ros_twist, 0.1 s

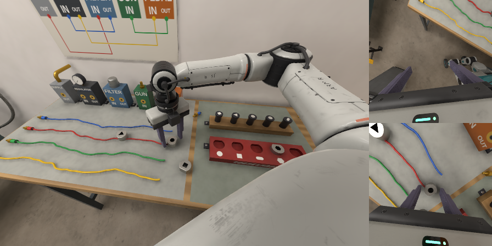R 431 -136 31, 0 0 -100, 10 -100 0, 62. L 365 474 282, 0 0 -100, 0 -100 0, 128. Base. Head -28 46. Camera 141 -37 440, 61 -32 -72, -47 -88 0

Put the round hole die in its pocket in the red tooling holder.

right_twist: {linear: {x: 0.000, y: 0.000, z: 0.000}, angular: {x: 0.00, y: 0.00, z: 0.00}}
right_gripper: {position: 0.062}
left_twist: {linear: {x: 0.000, y: 0.000, z: 0.000}, angular: {x: 0.00, y: 0.00, z: 0.00}}
left_gripper: {position: 0.128}
cmd_vel: {linear: {x: 0.000, y: 0.000}, angular: {z: 0.00}}
head: {pan: 0.00, tilt: 0.00}
